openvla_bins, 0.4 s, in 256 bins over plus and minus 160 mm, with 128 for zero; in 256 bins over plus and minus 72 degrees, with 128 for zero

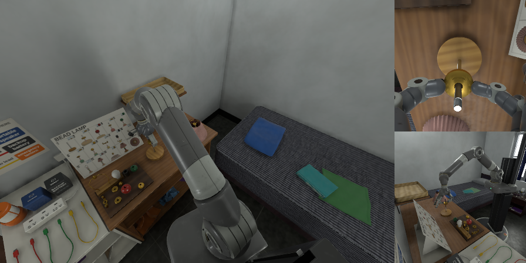R -305 62 963, 1 68 73, -66 -54 52, 38, tips 0 -34 158, 30 104 172, 0 27 161, -30 104 172. Base. Camera 1649, 0 -69 -73

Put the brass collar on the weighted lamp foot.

128 139 139 148 143 113 38 128 130 128 128 122 131 128 126 128 128 124 129 128 128 128
